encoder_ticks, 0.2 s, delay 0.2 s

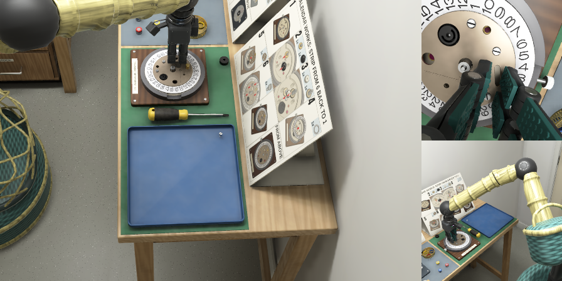R joints 140 31 29 105 -50 -59 -131, 728 -230 62, -2 0 -100, 18 98 0, 13. Torso joints 556. Camera 477 -1299 1396, 18 50 -85, 97 -23 7
3637,2400,2381,3241,1481,1377,559,13,556

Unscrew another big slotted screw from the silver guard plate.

3673,2317,2303,3226,1599,1434,982,17,556
